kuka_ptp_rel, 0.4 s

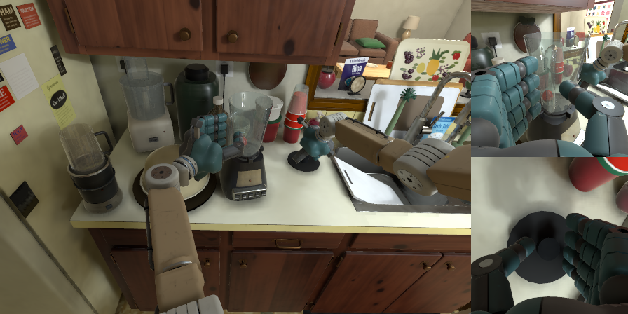R joints 34 37 39 26 -50 71, 663 -623 53, 44 -25 -86, -2 -96 27, 48, tips 0 -38 180, 43 35 184, 14 35 184, -14 35 184, -43 35 184. L joints 45 -10 47 86 -51 0, 686 -215 292, 35 -94 -3, -94 -35 0, 31, tips 0 30 180, 43 -27 183, 14 -27 183, -14 -27 183, -43 -27 183. Torso joints 742. Camera 200 164 699, 59 -51 -62, -62 -79 5

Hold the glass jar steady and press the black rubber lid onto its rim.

R: PTP_REL {A1 -0.01, A2 -0.01, A3 -0.03, A4 0.01, A5 0.06, A6 -0.02}
R: GRIP(34.0)
R: SET_thumb({thumb_x 0.0, thumb_y 7.0, thumb_z -1.6})
R: SET_index({index_x 0.0, index_y -1.0, index_z -1.0})
R: SET_middle({middle_x 0.0, middle_y -1.0, middle_z -1.0})
R: SET_ring({ring_x 0.0, ring_y -1.0, ring_z -1.0})
R: SET_little({little_x 0.0, little_y -1.0, little_z -1.0})
L: PTP_REL {A1 -0.06, A2 -0.01, A3 0.12, A4 -0.07, A5 -0.02, A6 0.07}
L: GRIP(18.7)
L: SET_thumb({thumb_x 0.0, thumb_y -3.1, thumb_z -0.4})
L: SET_index({index_x 0.0, index_y 3.1, index_z 0.0})
L: SET_middle({middle_x 0.0, middle_y 3.1, middle_z 0.0})
L: SET_ring({ring_x 0.0, ring_y 3.1, ring_z 0.0})
L: SET_little({little_x 0.0, little_y 3.1, little_z 0.0})
